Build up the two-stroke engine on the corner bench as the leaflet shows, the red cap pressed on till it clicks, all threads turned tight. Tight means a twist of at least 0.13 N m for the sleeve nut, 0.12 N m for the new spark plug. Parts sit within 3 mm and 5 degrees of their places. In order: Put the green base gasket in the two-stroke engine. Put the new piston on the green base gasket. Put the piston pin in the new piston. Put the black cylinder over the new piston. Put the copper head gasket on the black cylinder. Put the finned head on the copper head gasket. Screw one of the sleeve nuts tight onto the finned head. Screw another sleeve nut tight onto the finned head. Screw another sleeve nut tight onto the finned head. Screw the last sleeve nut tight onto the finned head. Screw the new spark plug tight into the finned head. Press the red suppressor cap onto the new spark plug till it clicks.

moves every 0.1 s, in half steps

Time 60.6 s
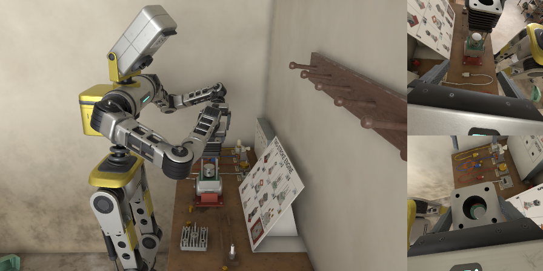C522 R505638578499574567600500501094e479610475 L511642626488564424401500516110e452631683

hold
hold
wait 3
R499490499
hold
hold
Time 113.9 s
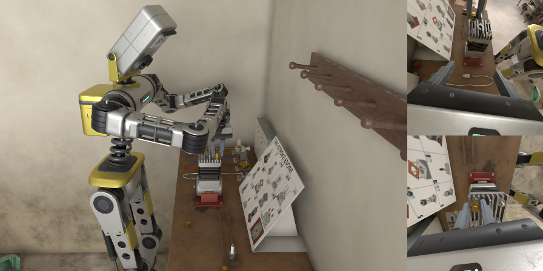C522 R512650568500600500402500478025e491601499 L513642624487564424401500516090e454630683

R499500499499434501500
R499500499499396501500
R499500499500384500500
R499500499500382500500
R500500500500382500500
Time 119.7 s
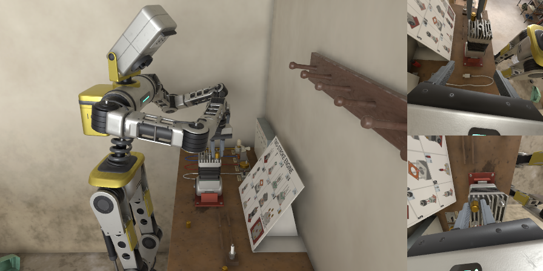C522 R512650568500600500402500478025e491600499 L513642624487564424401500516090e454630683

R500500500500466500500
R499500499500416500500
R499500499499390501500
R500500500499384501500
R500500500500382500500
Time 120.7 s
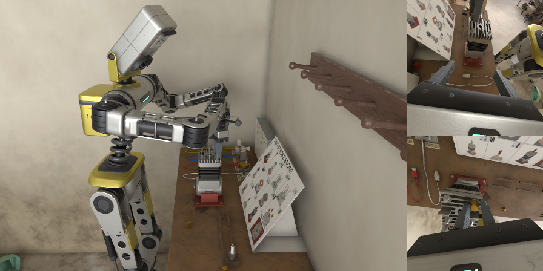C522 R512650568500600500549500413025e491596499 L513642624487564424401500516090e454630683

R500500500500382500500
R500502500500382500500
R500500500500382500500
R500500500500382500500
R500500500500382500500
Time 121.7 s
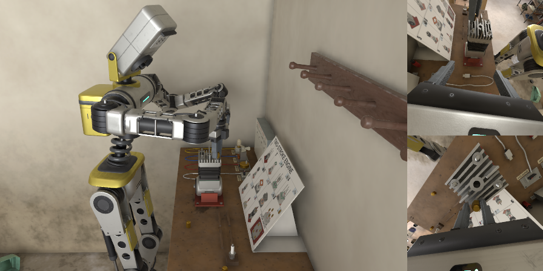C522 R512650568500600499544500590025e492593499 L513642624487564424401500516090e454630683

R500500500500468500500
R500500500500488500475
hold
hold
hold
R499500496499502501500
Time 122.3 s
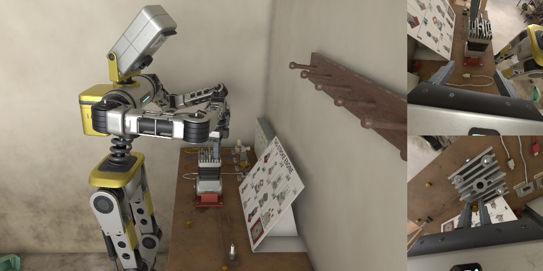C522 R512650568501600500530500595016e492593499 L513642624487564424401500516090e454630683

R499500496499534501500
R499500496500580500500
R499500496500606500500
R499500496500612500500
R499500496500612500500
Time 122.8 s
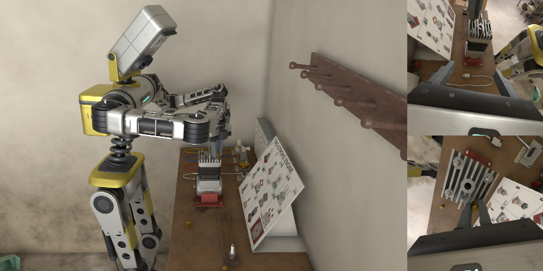C522 R512650569501600500584500554016e492593499 L513642624487564424401500516090e454630683

R499500496500612500500
R497500494500612500500
R497500494500612500500
R497500494500612500500
R497500494500612500500
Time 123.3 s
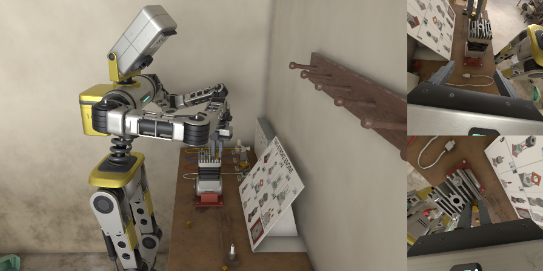C522 R512650569500600500589500454016e491595499 L513642624487564424401499516090e454630683

R497500494499612501500
R496500496499612501500
R496500496500612500500
R496500496500612500500
R496500496500612503500
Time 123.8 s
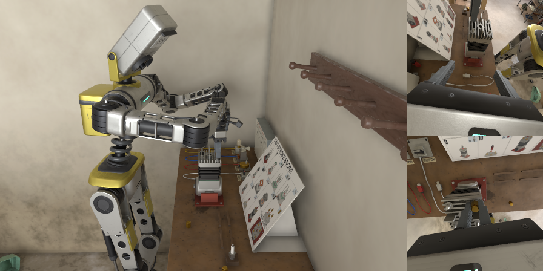C522 R513651568501600500505500400016e491596499 L513642624487564424401499516090e454630683

R496500496500612503500
R496500496500612500500
R496500496500612500500
R496500499500612500500
R496500499501612501500
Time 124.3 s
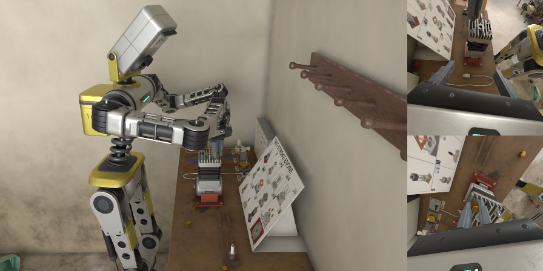C522 R513651568501600500416501445016e491598499 L513642624487564424401499516090e454630683

R496500499501580501500
R497500497500534500500
hold
hold
R500500500500500500500
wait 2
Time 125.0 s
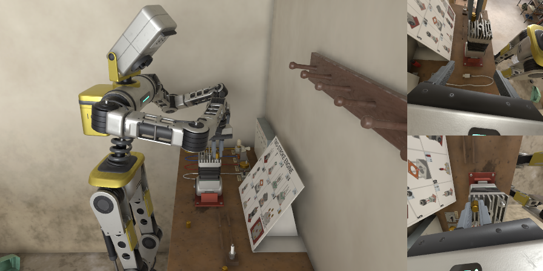C522 R512651568500600500403501477016e491599499 L513642624487564424401500516090e454630683

hold
R499500499500500500510
R499500499500500500509
R500500500500494500500
R500500500499452501500
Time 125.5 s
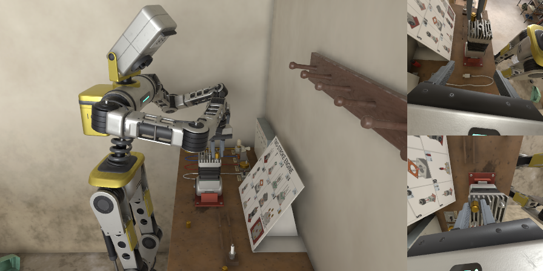C522 R512651568500600500404500471025e491599499 L513642624487564424401500516090e454630683

R499500499499406501500
R499500499500386500500
R500500500500382500500
R500500500500382500500
R499500501501382501500
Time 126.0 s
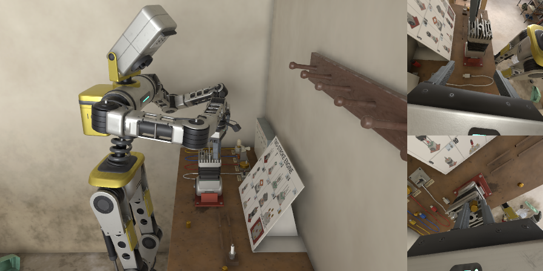C522 R512651568500600500480500402025e491597499 L513642624487564424401500516090e454630683

R500498500500382500500
R501498499500382500500
R500500500500382500500
R500502500500382500500
R500500500500382500500
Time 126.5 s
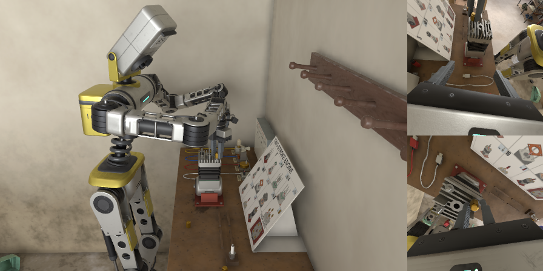C522 R512651568500600500580500440025e491595499 L513642624487564424401500516090e454630683

R500500500500382500500
R500500500500382500500
R500500500500382500500
R500500500500382500500
R500500500500382500500
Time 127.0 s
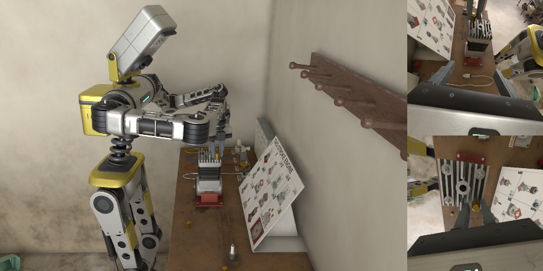C522 R512651568500600500589500546025e491594499 L513642624487564424401500516090e454630683

R500500500500384500500
R500500500499388501500
R500500500499414501500
R500500500500448500500
R500500500500476500500
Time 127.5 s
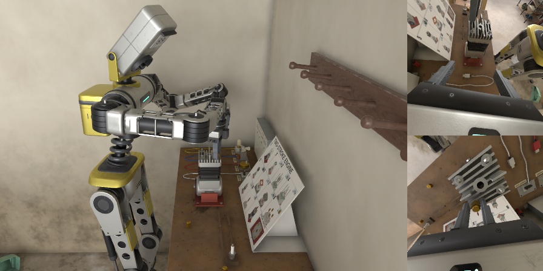C522 R512651568500600500531500595025e492593499 L513642624487564424401500516090e454630683

R500500500500492500475
hold
hold
hold
R499500496499508501500
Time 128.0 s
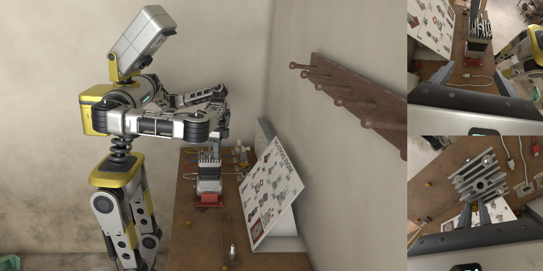C522 R512651568501600500530500595016e492593499 L513642624487564424401500516090e454630683

R499500496500550500500
R499500496500592500500
R499500496499612501500
R499500496499616501500
R499500496500616500500
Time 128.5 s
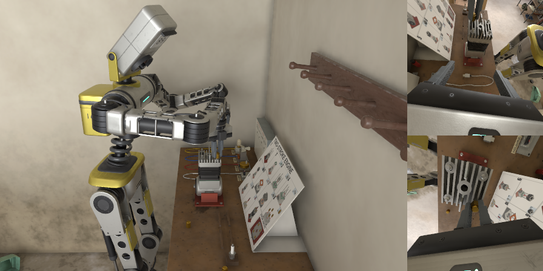C522 R512651569500600500593500537016e492593499 L513642624487564424401500516090e454630683

R497500494500616500500
R497500494500616500500
R497500494500616500500
R497500494500616500500
R497500494499616501500
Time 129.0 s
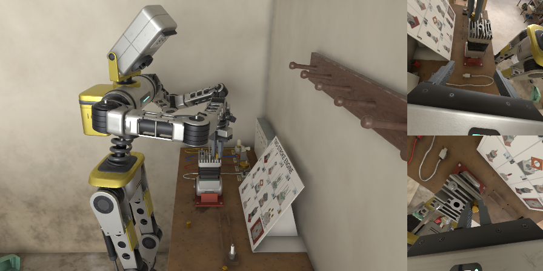C522 R513651569500600500576500435016e491595499 L513642624487564424401500516090e454630683

R496500496499616501500
R496500496499618501500
R496500496500618500500
R496500496500616500500
R496500496501616501500
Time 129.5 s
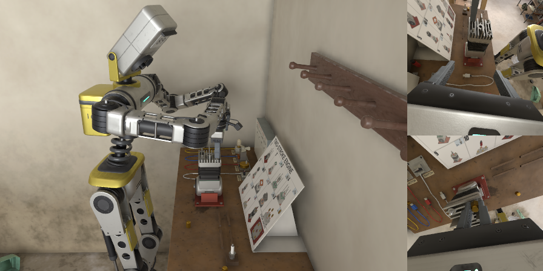C522 R513651568500600500478500402016e491596499 L513642624487564424401499516090e454630683

R496500496501616501500
R496500496500616503500
R496500499499608501500
R496500499499570501500
R497500497
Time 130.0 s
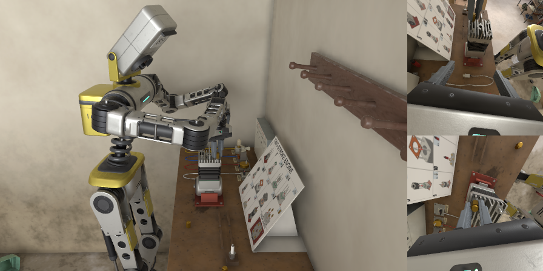C522 R512651568500600500413500450017e491598499 L513642624487564424401500516090e454630683

hold
R499500496500504500500
hold
R499500499500500500500
hold
hold
hold
R500500500500500500500
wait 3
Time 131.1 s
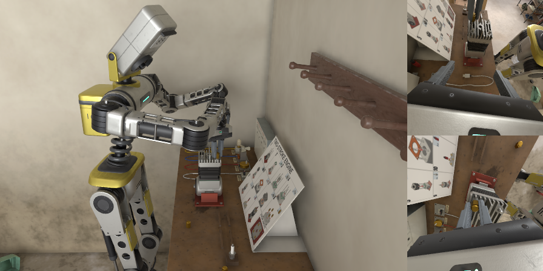C522 R512651568500600501413500450017e491598499 L513642624487564424401500516090e454630683

R500500500500500500511
hold
hold
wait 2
R499492499500502500500
R497482497500504500500
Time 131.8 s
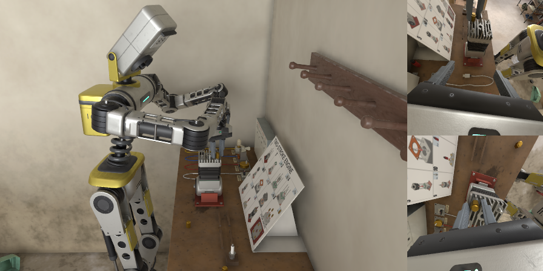C522 R512650568500600501413500450028e491598499 L513642624487564424401500516090e454630683

R499470496
R500462497
R500464500
R499472501
R500484500
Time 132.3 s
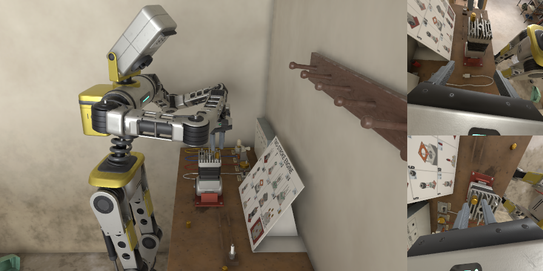C522 R512642568500600501413500452028e491594499 L513642624487564424401500516090e454630683

hold
hold
R499500499
R492498489500488500500
R483496474500472500500
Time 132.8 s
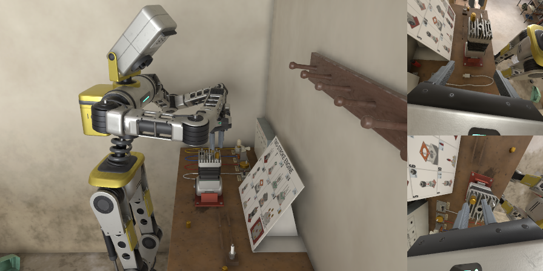C522 R511641566500600501416500446028e491593498 L513642624487564424401500516090e454630683

R474492456500454500500
R466492441499440501503
R462494434499430501500
R460500436500428500500
R463514441500426500500
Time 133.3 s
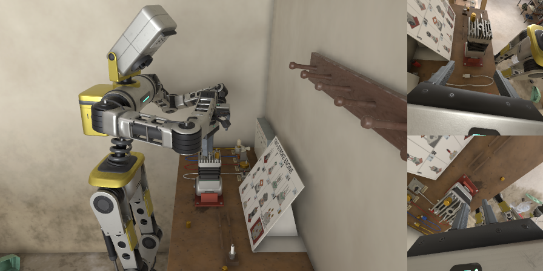C522 R501640550500600501462501407031e486593481 L513642624487564424401500516090e454630683

R468526447499426501500
R473538451499426501500
R474548456500426500500
R475556460500426500500
R477564464500428500500
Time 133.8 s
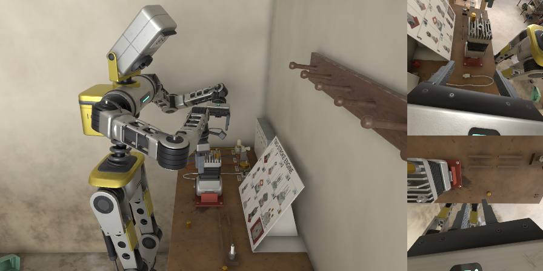C522 R494652537500600500531500405031e477599468 L513642624487564424401500516090e454630683

R478570466500428500500
R479572464500426500500
R481570466499426499500
R479570467499426499500e472512477
R479570467500426500500
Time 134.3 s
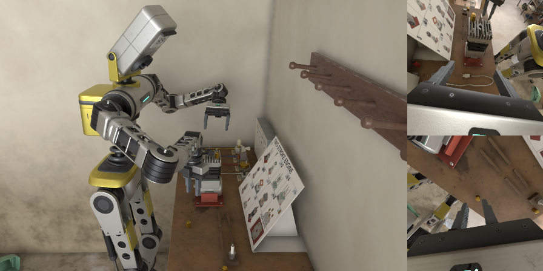C522 R488672528501600500585500448031e468605460 L513642624487564424401500516090e454630683

R481568466500430500500
R482560470500438500500
R486550477500448500500
R490536484500462500500
R492524489500476500500
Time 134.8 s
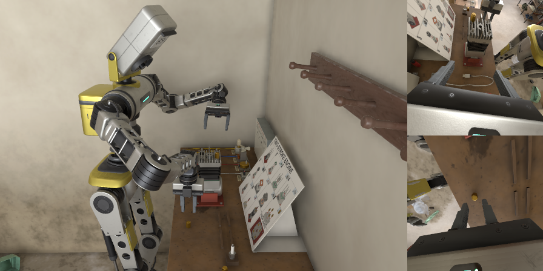C522 R484686521501600500600500494031e462608457 L513642624487564424401500516090e454630683

R496512493500488500500
hold
hold
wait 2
R501518501499500501500
R500540503
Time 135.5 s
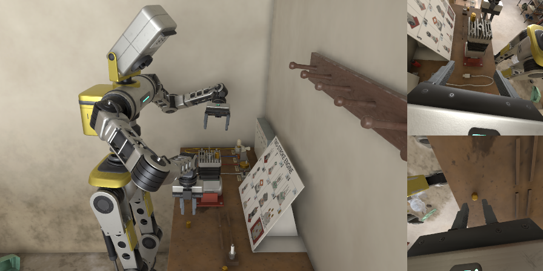C522 R484688521500600500600500497031e462609457 L513642624487564424401500516090e454630683

R500550503
R500550500
R500540500
R500528500
R500512500
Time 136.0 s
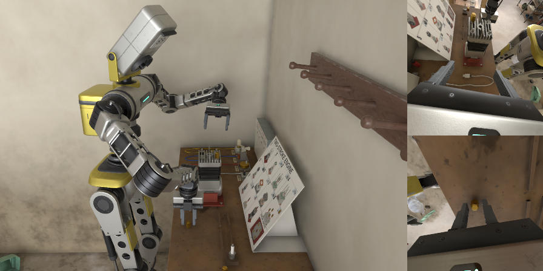C522 R484700521500600500600500497031e462615460 L513642624487564424401500516090e454630683

hold
R500500500
hold
R500500500500498500469
hold
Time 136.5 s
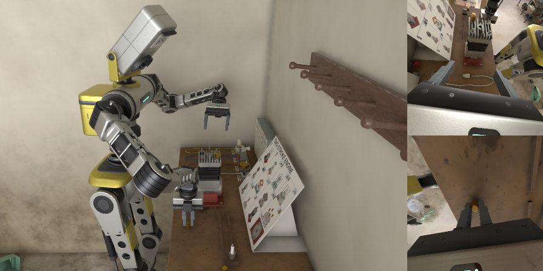C522 R484700521500600500600500498016e462615460 L513642624487564424401500516090e454630683

hold
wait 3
R500496500
R500480500e504484496
R500460503500498500500
R503440514500482500500
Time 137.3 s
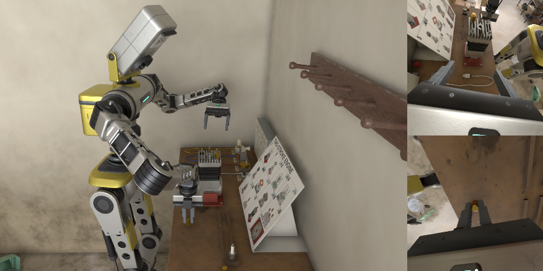C522 R484696521500600500600500499016e463612459 L513642624487564424401500516090e454630683

R507426527500462500500
R509420538500446500500
R509422547499436501500
R510424548499432501500
R510424548500430500500
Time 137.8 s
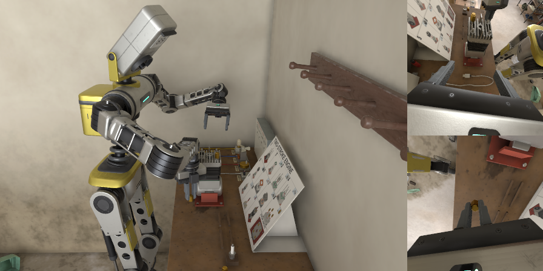C522 R486675532500600500588500548016e472602464 L513642624487564424401500516090e454630683

R510424548500430500500
R510424548500430500500
R512424550500430500500e535448539
R510426551499430501500
R510430551499432501500
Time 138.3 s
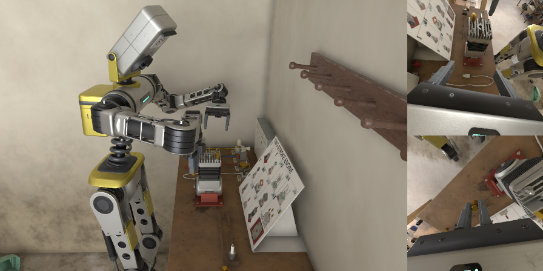C522 R489654546501600499538500592016e482589475 L513642624487564424401499516090e454631683

R512434553501432501500
R513442557501430501500
R513452562500430500500
R516468568500430500500
R516480574500430500500
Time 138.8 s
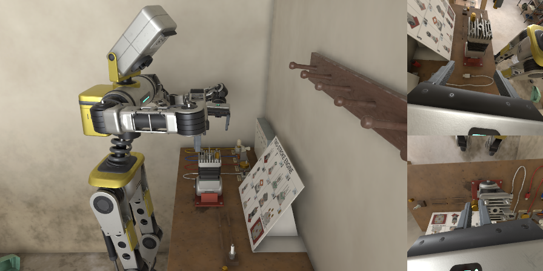C522 R492639562500600500473500596016e489582490 L513642624487564424401500516090e454631683

R517494578501432499500
R517506581501434499500
R514516572500442500500
R513520557500454500500
R509524533501474499500
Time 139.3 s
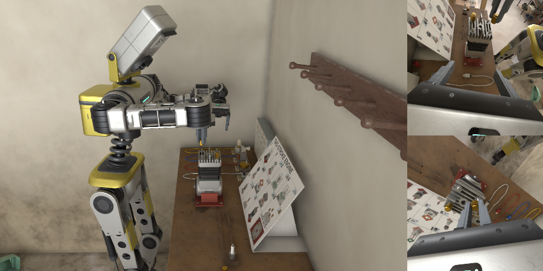C522 R496641582500600499425500567016e493584510 L513642624487564424401500516090e454631683

R501526513501490499500
R500516503
hold
hold
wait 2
R499502499
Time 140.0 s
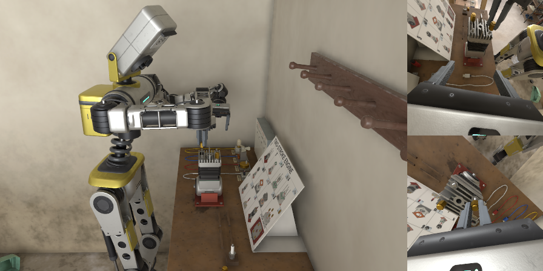C522 R497645584500600500422500563016e493586512 L513642624487564424401500516090e454631683

R499504499
R500506500
R500508500
R500510500
R500508500
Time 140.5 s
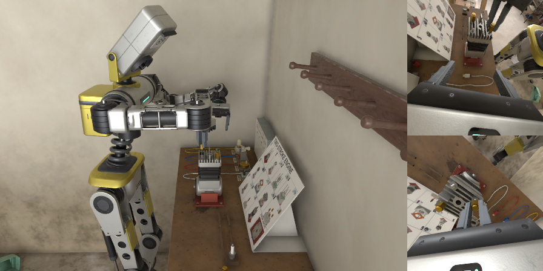C522 R497646583500600500423500563016e493587511 L513642624487564424401500516090e454631683

R500508500
R500508500
R500510500
R500510500
R500506500
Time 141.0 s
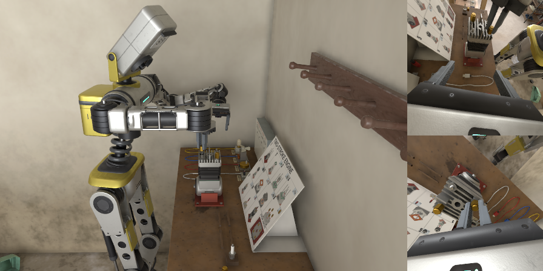C522 R497649583500600500423500563016e493588511 L513642624487564424401500516090e454631683

hold
hold
R501506499501546499500
R501506499501594499500
R501506499500612500500
R501506499500614500500
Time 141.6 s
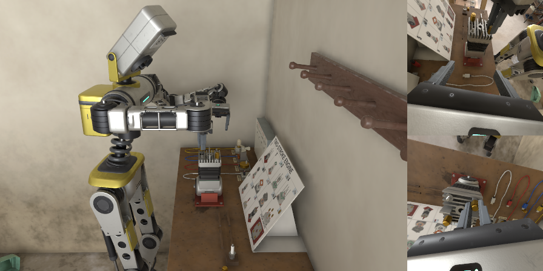C522 R496649584501600500467500595016e493588511 L513642624487564424401500516090e454631683

R501506499500614500500
R501506499500614500500
R503506497500614500500
R501506496500614500500
R501506496500614500500e500494503
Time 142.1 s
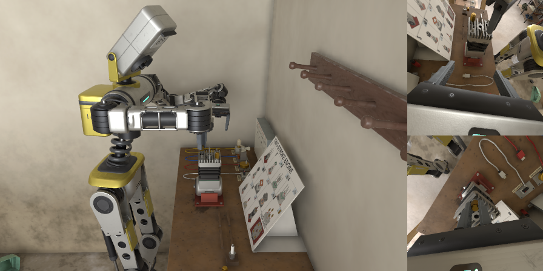C522 R496649584500600500567500574016e493588512 L513642624487564424401500516090e454631683

R501506496500614500500
R501506496500614500500
R500506494500614500500
R500506494500614500500
R499506496499612501500
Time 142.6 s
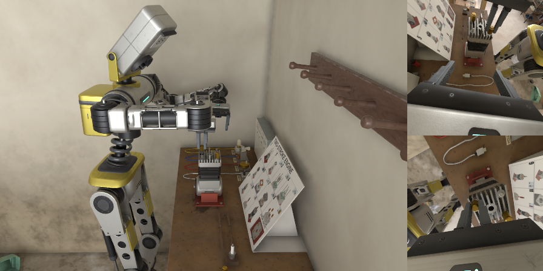C522 R497649584500600500597500477016e493587512 L513642624487564424401500516090e454631683

R499506496499612501500
R499506496499614501500
R499506496499614501500
R497506497499614501500
R497506497499614501500
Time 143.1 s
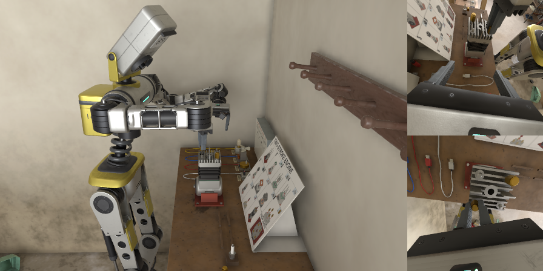C522 R497649584500600500527500404016e493587512 L513642624487564424401500516090e454631683

R497506497499614501500
R497506497500614500500
R497506497500614500500
R497506497501612501500
R499506499501604501500
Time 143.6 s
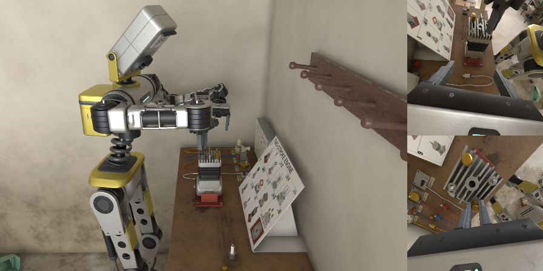C522 R497649583500600501429501430016e493587511 L513642624487564424401500516090e454631683

R497506500499566501500
R497506500499524501500
hold
hold
R500500500500500500500
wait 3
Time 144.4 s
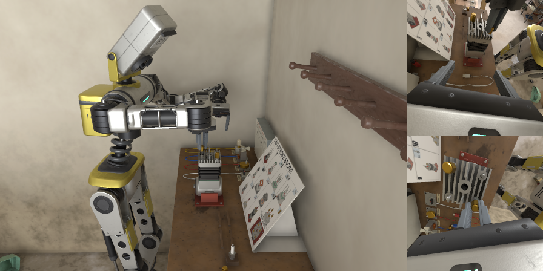C522 R497649583500600500411500454016e493587511 L513642624487564424401500516090e454631683

R500500500500500500510
R500500500500500500509
hold
hold
R500502500500482500500
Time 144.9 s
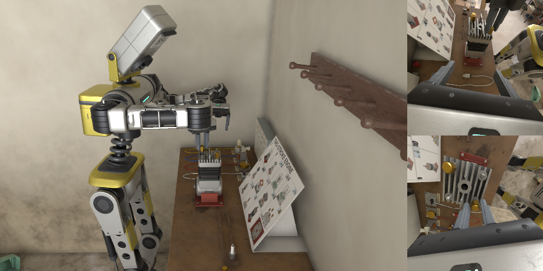C522 R497649583500600501412500452025e493587511 L513642624487564424401500516090e454631683

R500504500499436501500
R499504499499398501500
R497502500501384501500
R500502500501382501500
R500500500500382500500
